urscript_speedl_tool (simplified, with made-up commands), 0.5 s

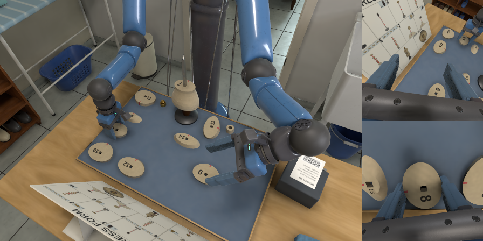R -296 794 601, 0 100 0, -34 0 -94, 62. L 50 550 301, -83 55 6, 7 0 100, 82. Base. Camera 821, -4 78 63, 100 5 0

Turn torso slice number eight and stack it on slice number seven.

right: speedl(in_tool([0.000, 0.000, 0.012, 0.00, 0.00, 0.22]), a=5)
right: rq_move(45)
left: speedl(in_tool([0.000, 0.000, 0.000, 0.00, 0.00, 0.00]), a=5)
left: rq_move(32)
set_base([0.000, 0.000, 0.000])
